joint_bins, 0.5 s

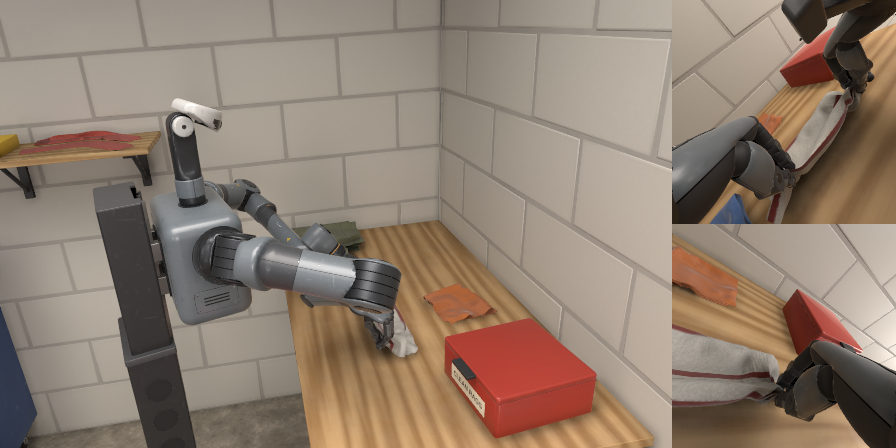R joints 69 66 -103 139 31 -96 142, 437 -179 53, 4 -3 -100, 73 -68 5, 0, tips 15 40 123, 24 53 125, 6 45 123, -13 48 120. L joints 54 60 -82 127 19 -46 65, 490 12 72, 11 -10 -99, -78 61 -15, 0, tips 16 -34 124, 24 -49 125, 6 -48 125, -13 -48 121. Torso joints 639. Base. Camera -120 -1192 844, 38 85 -37, 90 -43 -6

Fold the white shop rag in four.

132 138 128 132 124 139 112 0 128 128 128 128 128 128 128 128 128 128 128 128 132 126 129 129 135 120 130 0 128 128 128 128 128 128 128 128 128 128 128 128 128 128 128 128
